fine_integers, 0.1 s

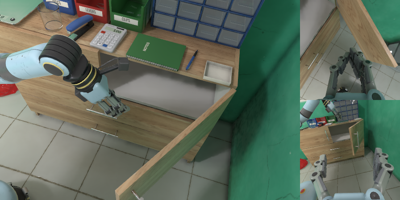R 611 -119 760, 14 99 -7, 98 -14 -11, 104. L 601 441 829, 51 17 -84, 47 -88 10, 0. Camera 733 109 1349, -10 60 -79, 96 28 9
61142,-11875,76016,-14130,-10958,-11920,10399,60087,44096,82864,-28796,-7624,-8653,0

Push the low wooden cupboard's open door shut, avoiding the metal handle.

61096,-11926,73763,-14126,-10955,-11937,10400,60109,44094,82868,-28794,-7629,-8640,125
